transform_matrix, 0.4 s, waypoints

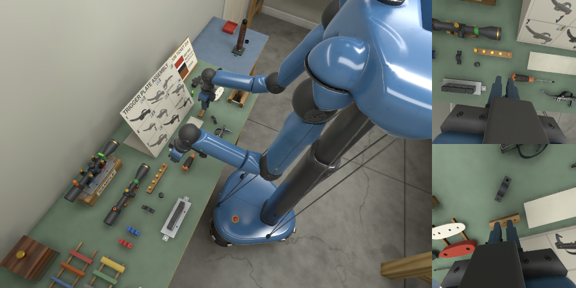R 495 -160 61, 0 0 -100, 13 99 0, 14. L 452 264 191, 26 -1 -97, -6 -100 0, 13. Base. Camera 185 736 1150, 12 -54 -84, -91 -39 12
right matrix: -0.992 0.127 -0.003 0.495 0.127 0.992 -0.003 -0.160 0.002 -0.003 -1.000 0.061; gripper: 0.014
left matrix: 0.963 -0.057 0.262 0.452 -0.056 -0.998 -0.012 0.264 0.262 -0.003 -0.965 0.191; gripper: 0.013
base: 0.000 0.000 0.000

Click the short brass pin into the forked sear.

right matrix: -0.992 0.130 -0.003 0.495 0.130 0.992 -0.002 -0.160 0.002 -0.002 -1.000 0.061
left matrix: 0.966 0.001 0.257 0.455 0.001 -1.000 0.000 0.270 0.257 0.000 -0.966 0.193
